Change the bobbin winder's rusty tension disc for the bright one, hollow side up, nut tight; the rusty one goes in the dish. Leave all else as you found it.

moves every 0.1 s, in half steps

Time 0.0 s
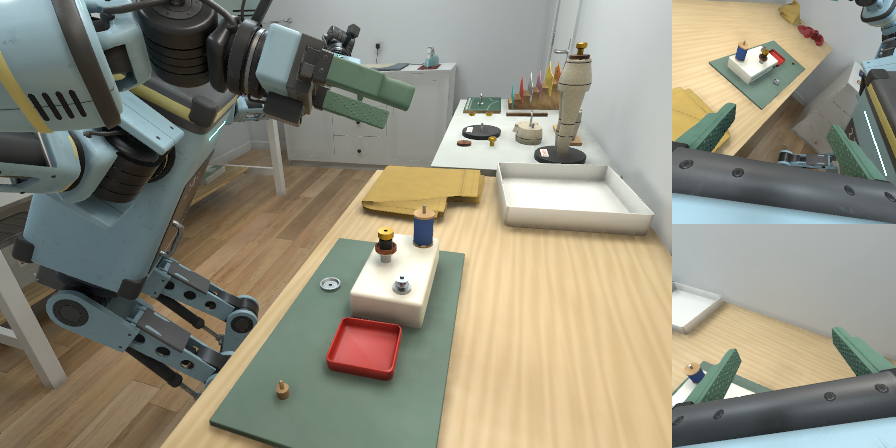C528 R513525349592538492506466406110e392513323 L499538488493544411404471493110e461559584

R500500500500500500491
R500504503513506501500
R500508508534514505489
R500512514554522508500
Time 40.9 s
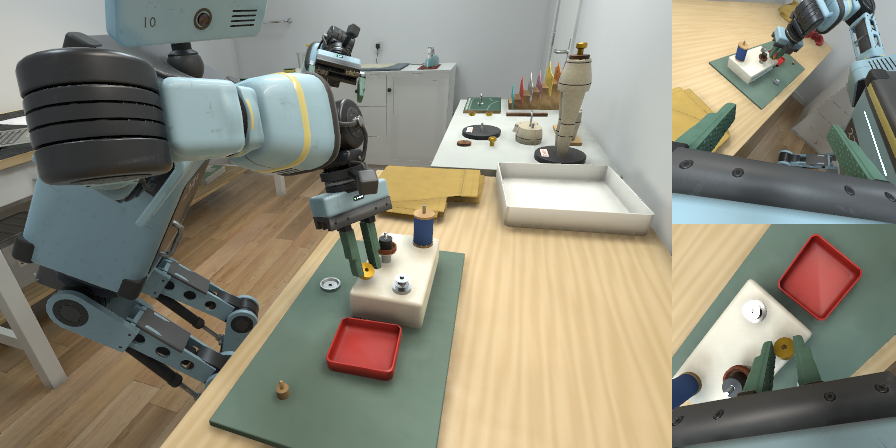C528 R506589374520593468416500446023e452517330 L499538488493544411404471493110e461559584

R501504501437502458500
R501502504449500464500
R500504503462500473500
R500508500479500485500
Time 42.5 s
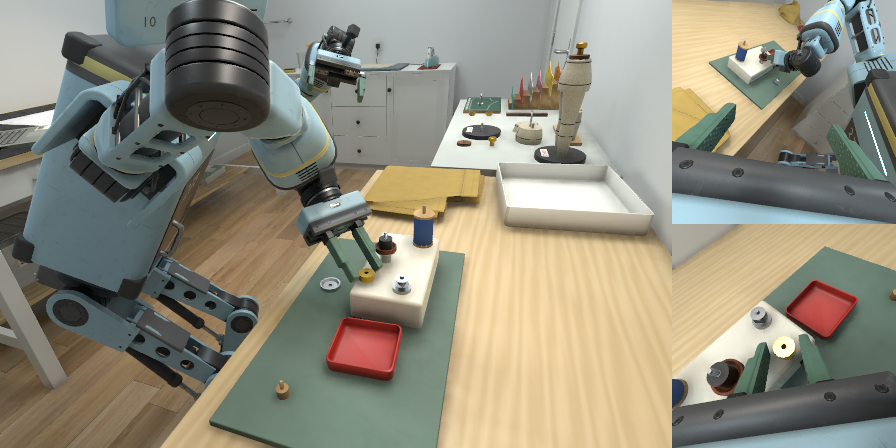C528 R506591374542562433416500446036e471512350 L499538488493544411404471493110e461559584

R500484500
R500466500501496501500
R503454503507484516500
R506450508513468532500
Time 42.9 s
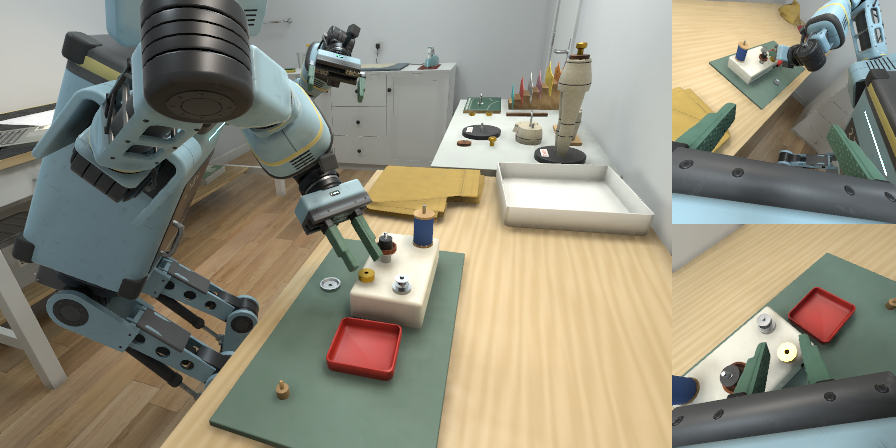C528 R506584374543565437419497442036e465508346 L499538488493544410404471493110e461559584

R517454525520450542500e429496438
R527462541523438545500e445508448
R531478548524432541500e463520461
R531494548527428535500
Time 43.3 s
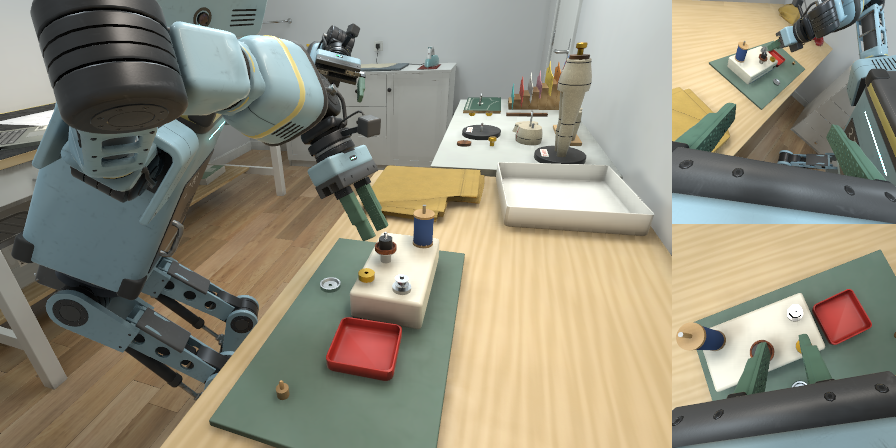C528 R511577382538587469453489412036e453509335 L499538488493544411404472493110e461559584

R524506535526436525500
R516508524520448514500
R507506513510468507500
hold
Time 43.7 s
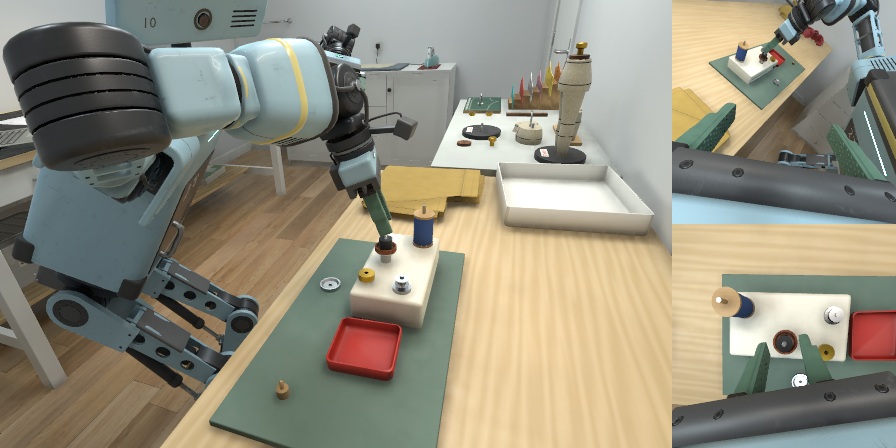C528 R515578388533594497490500400036e450514330 L499538488493544411404471493110e461559584

hold
hold
hold
hold
R500514500
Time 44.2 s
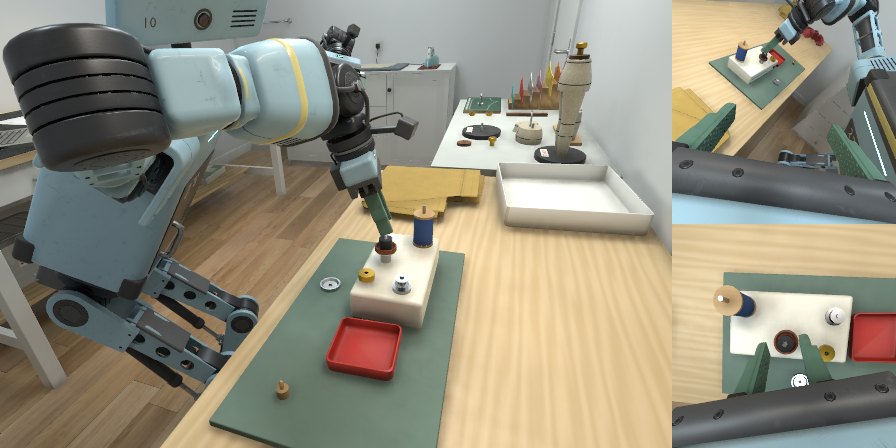C528 R515578388533594497491500400036e450514330 L499538488493544411404471493110e461559584

R500530500
R500534500
R500526500
R500518500
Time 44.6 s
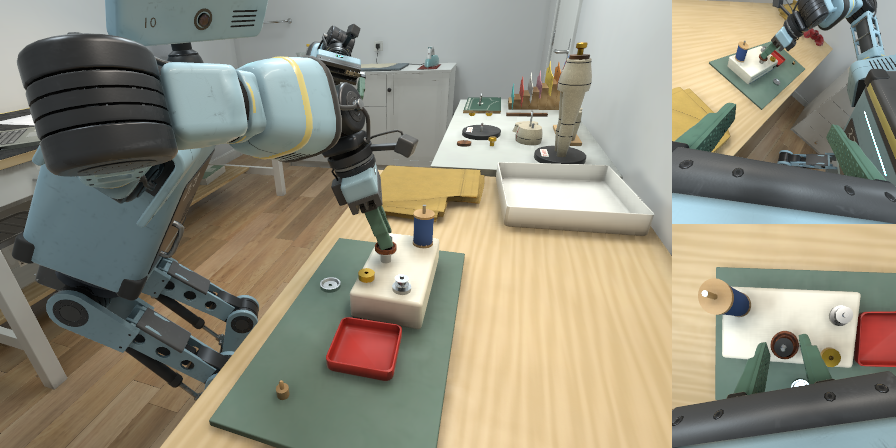C528 R515584388533594497491499400036e451516330 L499538488493544411404471493110e461559584

R500510500
R500504500
hold
R500500500501500501464
